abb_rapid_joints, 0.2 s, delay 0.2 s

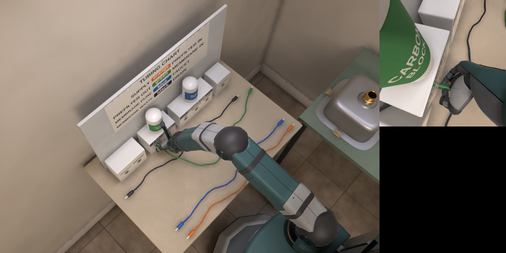R joints -11 65 87 6 117, 672 148 820, 43 63 -64, 2 -72 -69, 0, tips 9 38 103, 18 59 108, 6 45 62. Torso joints 733. Camera 148 403 2287, 32 -26 -91, -62 -79 1
MoveAbsJ [-11.5,65.1,87.5,6.4,117.3], vmax, fine, tool0;
g_MoveTo 0.0;
Set_thumb [9.0,37.9,103.2];
Set_index [18.2,58.9,107.9];
Set_middle [6.4,45.1,62.4];
Set_torso [732.6];

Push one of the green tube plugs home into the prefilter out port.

MoveAbsJ [-11.5,64.7,88.1,5.9,116.9], vmax, fine, tool0;
g_MoveTo 2.1;
Set_thumb [8.7,34.5,104.2];
Set_index [17.6,61.5,108.3];
Set_middle [6.4,44.5,63.1];
